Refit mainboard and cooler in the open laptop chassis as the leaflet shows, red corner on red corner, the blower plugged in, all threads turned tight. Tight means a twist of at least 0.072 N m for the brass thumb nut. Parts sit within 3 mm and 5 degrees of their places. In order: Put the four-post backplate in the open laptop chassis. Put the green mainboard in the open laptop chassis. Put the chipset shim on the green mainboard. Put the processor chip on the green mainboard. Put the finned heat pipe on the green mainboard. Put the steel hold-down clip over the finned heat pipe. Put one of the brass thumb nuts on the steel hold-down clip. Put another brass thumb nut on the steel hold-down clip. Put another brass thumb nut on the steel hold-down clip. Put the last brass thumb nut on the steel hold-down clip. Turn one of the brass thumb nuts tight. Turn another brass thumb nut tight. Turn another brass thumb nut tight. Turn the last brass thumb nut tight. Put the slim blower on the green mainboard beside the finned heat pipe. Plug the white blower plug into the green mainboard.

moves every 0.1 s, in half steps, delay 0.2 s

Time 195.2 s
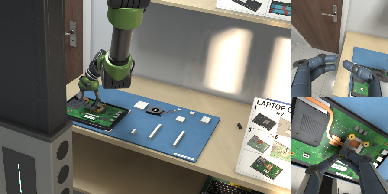C529 R454742662506600500600494502002t500490645i512509646m488509646e486663581 L397678693516568571597502476012t500515629i512486630m488486631e396669580

R504500498503630501500
R504500498504610500500t500506497m500498499
R504500498503570501500
R501498497502534499500
hold
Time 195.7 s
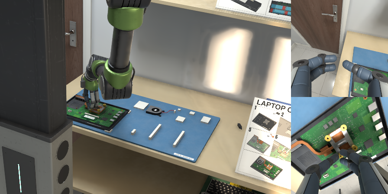C529 R454741663502600495558494419001t500490645i512509646m488507645e487666570 L398678693516568571597502476012t500515629i512486630m488486631e396669580

hold
Ri500496498
Rt500504499m500499500
R502500495t500502499i500498499
R503500494500498500500t500499500i500501500m500501500
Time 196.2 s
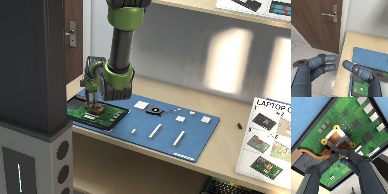C529 R454741663502600495545495411001t500491645i512509646m488508645e486667569 L398678693516568571597502476012t500515629i512486630m488486631e396669580

R503498494500468500500t500498500i500502500m500502500
R502496495500430500500t500498499i500504500m500504500
R500496496500394500500t500499499i500503500
R500494496500372500500m500501500
R498494496501360502500
R498496496501354502500
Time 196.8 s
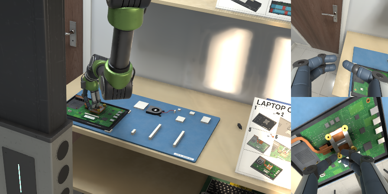C529 R455741662505600496577494436008t500486645i512512646m488511645e487666571 L398678693516568571597502476012t500515629i512486630m488486631e396669580

R499496498501354502500t500502499
R499496498499354503500t500501500
R501496497499354503500
R502496495498354501500
R502496495498354501500
